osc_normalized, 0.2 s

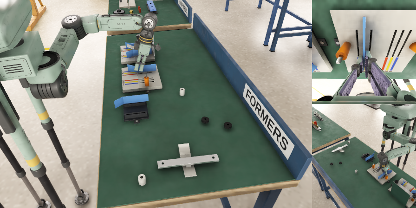R 602 263 51, -29 2 -96, -8 -100 0, 3. Base. Camera 478 -838 687, 14 77 -63, 98 -21 -4

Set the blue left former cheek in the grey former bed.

[0.000, 0.000, 0.000, 0.000, -0.003, 0.000, 0.58, 0.000, 0.000, 0.000]
